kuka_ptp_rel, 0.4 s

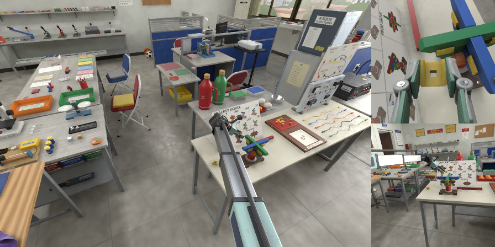R joints -26 85 187 178 -52 -78 -93, 898 211 199, 47 -63 -62, -80 -60 0, 31. Torso joints 704. Base. Camera 33 206 926, 71 32 -63, 42 -91 0

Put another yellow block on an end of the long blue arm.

PTP_REL {A1 6.59, A2 1.34, A3 -10.3, A4 -10.1, A5 2.00, A6 8.71, A7 -9.72}
GRIP(0.0)
